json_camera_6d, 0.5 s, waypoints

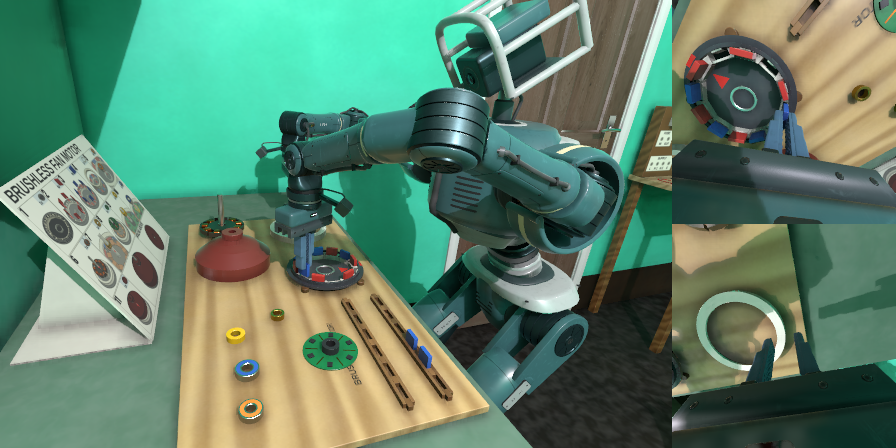R -118 -67 1082, -4 93 37, -30 -37 88, 28. L -65 75 777, -5 93 38, -67 25 -70, 6. Base. Camera 431, 5 -92 -38
{"right": {"position": [-0.118, -0.067, 1.082], "rotation": [-0.952, 0.078, -0.297, -0.304, -0.368, 0.879], "gripper": 0.028}, "left": {"position": [-0.065, 0.075, 0.777], "rotation": [0.745, 0.283, -0.604, -0.666, 0.253, -0.702], "gripper": 0.006}, "base": [0.000, 0.000, 0.000]}

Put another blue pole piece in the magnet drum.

{"right": {"position": [-0.118, -0.067, 1.082], "rotation": [-0.952, 0.078, -0.297, -0.305, -0.368, 0.879], "gripper": 0.028}, "left": {"position": [-0.065, 0.087, 0.783], "rotation": [0.745, 0.283, -0.604, -0.665, 0.252, -0.703], "gripper": 0.000}, "base": [0.000, 0.000, 0.000]}
